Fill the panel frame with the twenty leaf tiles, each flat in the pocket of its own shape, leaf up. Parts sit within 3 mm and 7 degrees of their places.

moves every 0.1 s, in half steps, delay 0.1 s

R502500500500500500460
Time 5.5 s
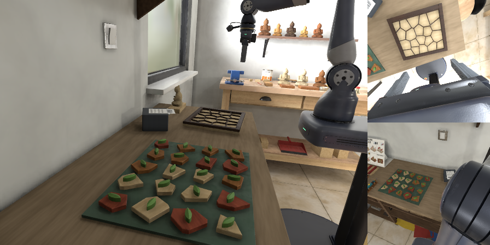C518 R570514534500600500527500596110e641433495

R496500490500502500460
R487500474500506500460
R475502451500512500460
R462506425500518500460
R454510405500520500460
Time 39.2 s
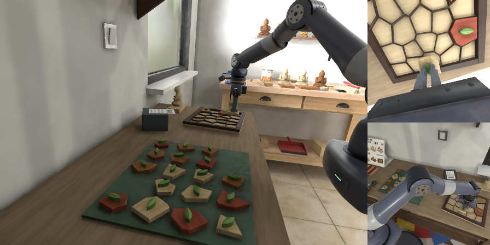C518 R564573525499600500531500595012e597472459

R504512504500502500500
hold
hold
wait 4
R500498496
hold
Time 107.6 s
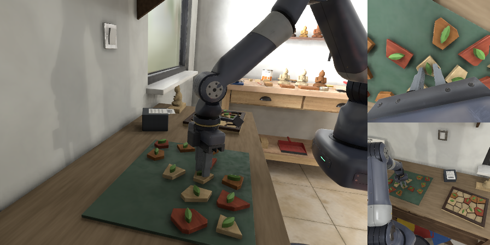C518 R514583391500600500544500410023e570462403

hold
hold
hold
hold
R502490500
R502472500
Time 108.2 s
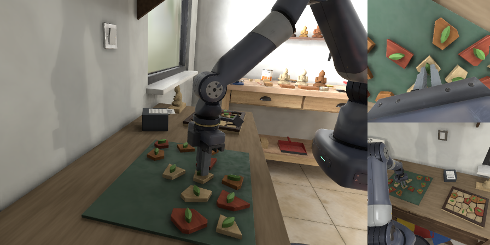C518 R515583391500600500544500410012e570462404

R508452516500494502500
R519436542500484500500
R528438571500472500500
R536462595500462500500
R541484609500456500500
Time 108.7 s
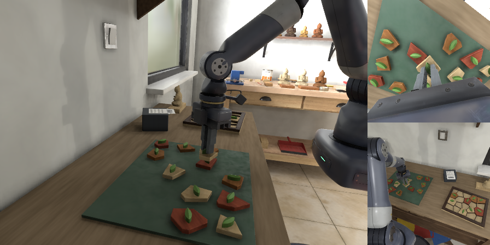C518 R520569405499600500561500421012e580451412

R543494613500454498500
R543498613500454500500
R545500615502454500500
R543498613502454500500
R543500613502454500500
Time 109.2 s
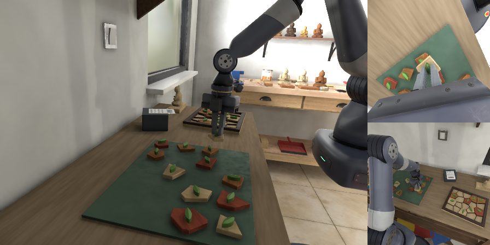C518 R530569433500600500587500450012e585447424

R543500613502454500500
R543498613502454500500
R543498613500452500500
R543500615500452500500
R541500613502454500500
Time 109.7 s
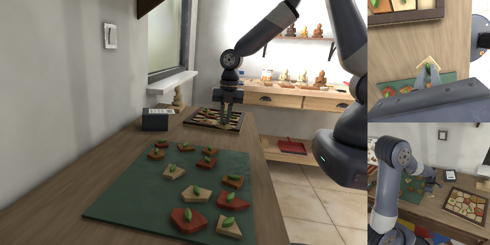C518 R541569464499600499600501492012e591446439

R541500613502454498500
R543500613502452498500
R543500613502452500500
R541500609502454500500
R538502601502458500500
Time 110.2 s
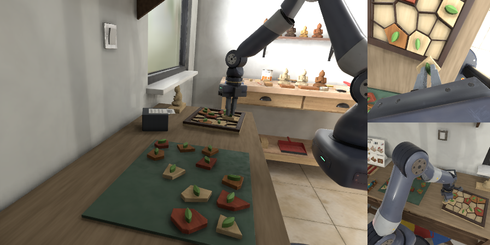C518 R553569495500600500594500535012e596449454

R532510587500464500500
R526520569500472500500
R517522546502480500500
R511520524502490500500
R504514510502496500500
